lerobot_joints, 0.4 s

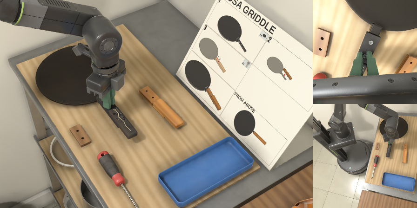R joints 31 39 82 0 59 -121, 471 -318 61, 0 1 -100, 100 1 0, 8. Torso joints 418. Camera -215 -880 996, 58 35 -73, 52 -86 0
{"j1.pos": 30.5, "j2.pos": 39.2, "j3.pos": 81.8, "j4.pos": 0.2, "j5.pos": 59.4, "j6.pos": -121.2, "grip.pos": 7, "t1.pos": 417.6}

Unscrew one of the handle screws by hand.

{"j1.pos": 30.5, "j2.pos": 39.0, "j3.pos": 82.1, "j4.pos": 0.2, "j5.pos": 58.7, "j6.pos": -123.6, "grip.pos": 21, "t1.pos": 417.5}
